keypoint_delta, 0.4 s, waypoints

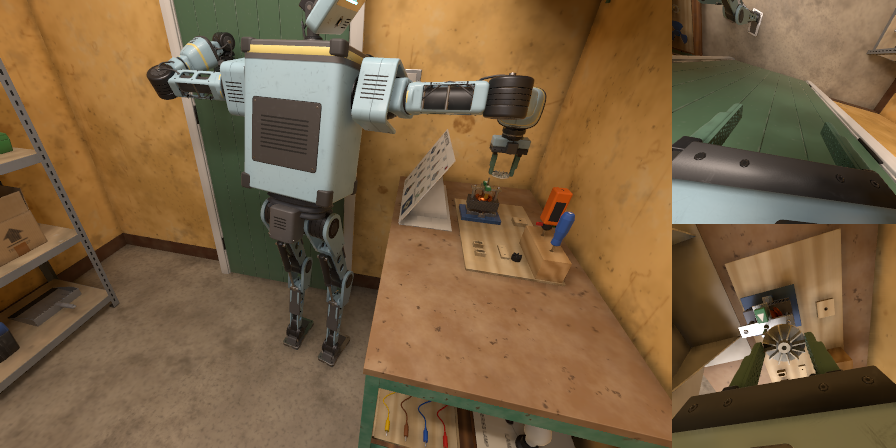R 593 402 1032, 0 100 0, 96 0 -26, 56. L -463 234 1483, 0 100 1, -98 0 19, 110. Base. Camera 602, 1 52 85, 100 -1 0

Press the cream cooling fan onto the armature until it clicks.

R479507515510500498491500503 L500500500 B500500500
